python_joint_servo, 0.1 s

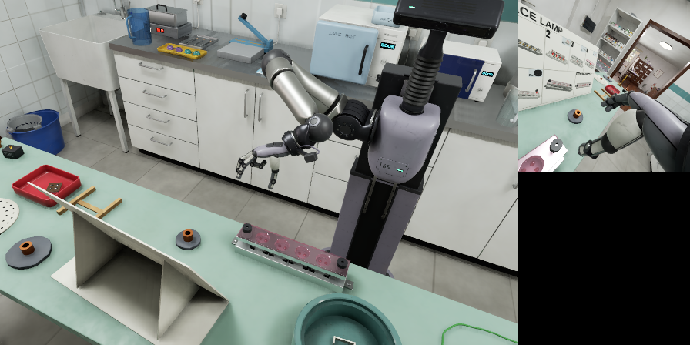R joints 169 60 23 133 67 96 -49, 431 -311 211, 36 -16 -92, 24 -94 26, 70, tips 13 -2 104, 20 81 105, 6 81 105, -8 34 55. Torso joints 728. Base. Camera 1069 -37 765, -73 -31 -61, -42 91 5
arm.servo_j([2.956, 1.051, 0.409, 2.322, 1.170, 1.677, -0.851])
arm.gripper.move(0.070)
arm.move_thumb(0.013, -0.002, 0.104)
arm.move_index(0.020, 0.081, 0.105)
arm.move_middle(0.006, 0.081, 0.105)
arm.move_ring(-0.008, 0.034, 0.055)
torso.move(0.728)
base.move(0.000, 0.000, 0.000)

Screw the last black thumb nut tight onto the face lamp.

finish()
